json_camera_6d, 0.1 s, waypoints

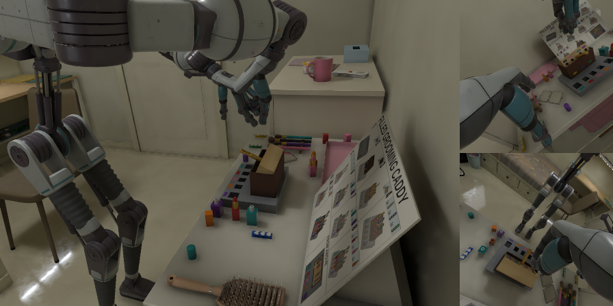R 78 -93 860, 28 88 39, -91 11 40, 0, tips 21 48 153, 24 71 154, 9 54 91. L 36 -145 1145, 27 91 32, -84 5 54, 119, tips 22 14 152, 30 -130 154, 6 -130 154. Base. Camera 528, -7 -90 -44
{"right": {"position": [0.078, -0.093, 0.860], "rotation": [-0.307, 0.466, -0.830, -0.911, 0.109, 0.399], "gripper": 0.000, "thumb": [0.021, 0.048, 0.153], "index": [0.024, 0.071, 0.154], "middle": [0.009, 0.054, 0.091]}, "left": {"position": [0.036, -0.145, 1.145], "rotation": [-0.477, 0.416, -0.774, -0.837, 0.054, 0.544], "gripper": 0.119, "thumb": [0.022, 0.014, 0.152], "index": [0.030, -0.130, 0.154], "middle": [0.006, -0.130, 0.154]}, "base": [0.000, 0.000, 0.000]}

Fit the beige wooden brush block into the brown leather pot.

{"right": {"position": [-0.006, -0.084, 0.897], "rotation": [-0.312, 0.457, -0.833, -0.712, 0.468, 0.524], "gripper": 0.017, "thumb": [0.021, 0.031, 0.154], "index": [0.022, 0.084, 0.155], "middle": [0.009, 0.055, 0.093]}, "left": {"position": [0.036, -0.145, 1.145], "rotation": [-0.468, 0.418, -0.778, -0.842, 0.056, 0.537], "gripper": 0.119, "thumb": [0.022, 0.014, 0.152], "index": [0.030, -0.130, 0.154], "middle": [0.006, -0.130, 0.154]}, "base": [0.000, -0.001, -0.001]}
